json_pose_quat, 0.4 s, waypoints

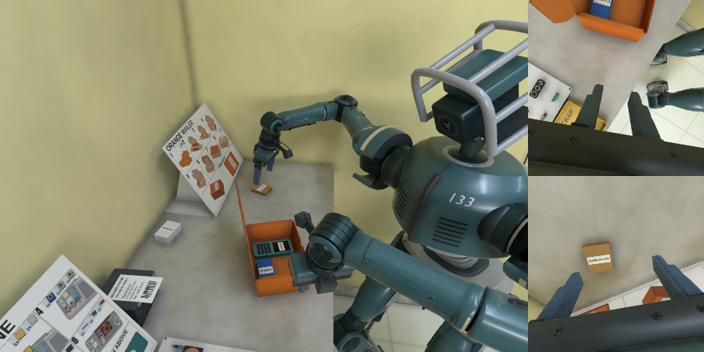R 240 -552 104, 9 -15 -98, 85 53 0, 94. L 435 -18 180, -12 -32 -94, -94 35 0, 35. Base. Camera 750 339 742, -42 -73 -53, -86 51 -2
{"right": {"position": [0.240, -0.552, 0.104], "rotation": [0.078, 0.482, 0.872, -0.045], "gripper": 0.094}, "left": {"position": [0.435, -0.018, 0.180], "rotation": [0.143, 0.561, -0.809, 0.101], "gripper": 0.035}, "base": [0.000, 0.000, 0.000]}

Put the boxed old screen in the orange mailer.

{"right": {"position": [0.218, -0.594, 0.104], "rotation": [0.077, 0.516, 0.851, -0.052]}}
